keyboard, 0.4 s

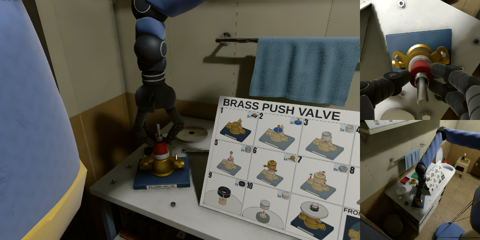R -74 339 612, 1 100 9, -99 -1 14, 29, tips 0 -26 176, 15 25 178, -15 25 178. Camera 1276, -2 42 91, 100 4 0

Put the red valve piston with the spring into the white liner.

> d1 f3 w4 k4 x15
